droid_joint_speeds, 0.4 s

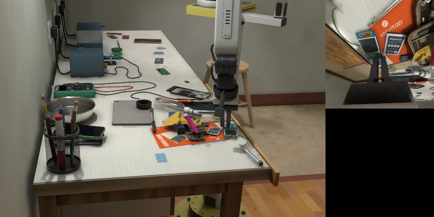R joints -33 69 94 11 27 -3, 437 232 22, -19 -2 -98, 42 -90 -7, 6. Camera 1462 713 520, -76 -52 -38, -58 82 3

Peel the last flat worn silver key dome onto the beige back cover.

[0.01, -0.03, 0.04, 0.00, -0.01, -0.01, 0.89]
